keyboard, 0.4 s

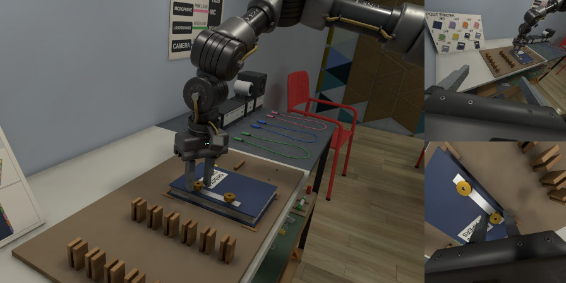R 1 358 619, 0 100 0, -85 0 -53, 34. L 100 111 40, -47 37 80, 87 7 49, 110. Base. Camera 419, 3 38 92, 100 -9 0

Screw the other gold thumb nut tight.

R> q9 x34
